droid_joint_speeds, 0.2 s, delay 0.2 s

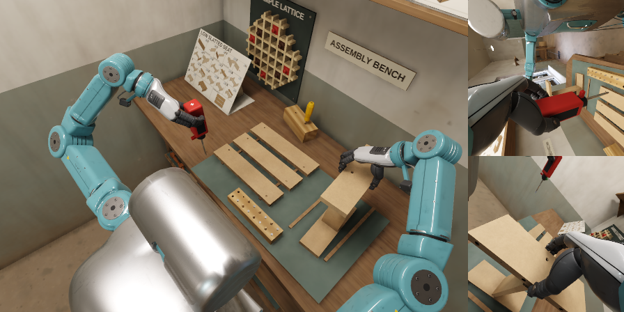R joints 105 17 -66 45 109 -93 -55, 589 -107 330, 3 1 -100, 1 100 1, 73, tips 14 2 125, 24 90 125, 6 90 125. L joints 114 91 -56 116 138 -76 -82, 358 309 452, 76 -21 -61, 27 96 0, 36, tips 17 -21 124, 23 -72 126, 7 -72 125. Torso joints 312. Base. Camera 22 -173 959, 46 45 -77, 70 -72 0

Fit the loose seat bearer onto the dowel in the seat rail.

[-0.05, 0.03, 0.00, 0.09, -0.01, 0.04, 0.03, 0.39, 0.000, 0.000, 0.000, 0.000, 0.000, 0.000, 0.000, 0.000, 0.000, 0.00, 0.00, 0.00, 0.00, 0.00, 0.00, 0.00, 0.79, 0.000, 0.000, 0.000, 0.000, 0.000, 0.000, 0.000, 0.000, 0.000, 0.000, 0.000, 0.000, 0.00]
